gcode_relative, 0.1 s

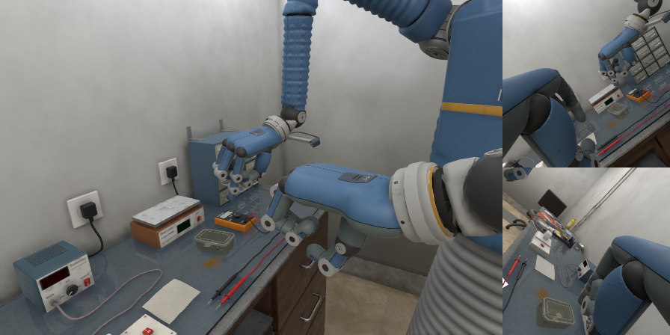R 706 -277 155, 46 3 -89, 77 49 41, 0, tips 37 71 129, 32 78 199, 11 70 120, -18 65 107. L 641 62 183, 28 -42 -86, -49 71 -50, 22, tips 29 -42 177, 31 -109 179, 11 -70 119, -18 -65 106. Camera 797 471 458, -19 -94 -30, -98 21 -5

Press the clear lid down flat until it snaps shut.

T1 G91 G1 X-5.7 Y-2.0 Z5.0
T2 G91 G1 X0.0 Y-0.1 Z0.0 A0.0 B0.0 C0.0 S21.8
